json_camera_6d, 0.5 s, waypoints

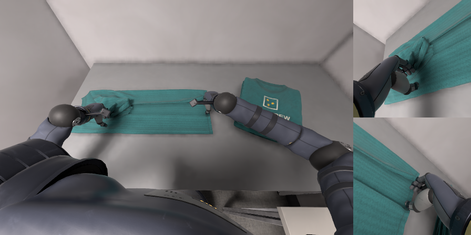R 147 -48 662, 0 47 88, 1 -88 47, 36, tips 15 21 125, 21 73 125, 4 72 126, -13 73 122, -27 74 109. L -327 14 613, 0 54 84, 13 83 -54, 30, tips 15 -24 124, 21 -69 125, 4 -69 125, -13 -70 122, -28 -72 109. Base. Head 17 57. Camera 564, 0 -54 -84
{"right": {"position": [0.147, -0.048, 0.662], "rotation": [-1.000, -0.007, 0.005, 0.008, -0.884, 0.468], "gripper": 0.036, "thumb": [0.015, 0.021, 0.125], "index": [0.021, 0.073, 0.125], "middle": [0.004, 0.072, 0.126], "ring": [-0.013, 0.073, 0.122], "little": [-0.027, 0.074, 0.109]}, "left": {"position": [-0.327, 0.014, 0.613], "rotation": [0.991, -0.112, 0.072, 0.133, 0.833, -0.537], "gripper": 0.030, "thumb": [0.015, -0.024, 0.124], "index": [0.021, -0.069, 0.125], "middle": [0.004, -0.069, 0.125], "ring": [-0.013, -0.070, 0.122], "little": [-0.028, -0.072, 0.109]}, "base": [0.000, 0.000, 0.000], "head": [0.299, 1.001]}

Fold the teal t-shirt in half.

{"right": {"position": [0.147, -0.049, 0.662], "rotation": [-1.000, -0.007, 0.004, 0.008, -0.884, 0.467], "gripper": 0.036, "thumb": [0.015, 0.021, 0.125], "index": [0.021, 0.073, 0.126], "middle": [0.004, 0.072, 0.126], "ring": [-0.013, 0.073, 0.122], "little": [-0.027, 0.075, 0.109]}, "left": {"position": [-0.327, 0.013, 0.613], "rotation": [0.991, -0.112, 0.073, 0.133, 0.834, -0.535], "gripper": 0.030, "thumb": [0.015, -0.025, 0.124], "index": [0.021, -0.069, 0.125], "middle": [0.004, -0.069, 0.125], "ring": [-0.013, -0.070, 0.122], "little": [-0.028, -0.072, 0.109]}, "base": [0.000, 0.000, 0.000], "head": [0.296, 1.001]}
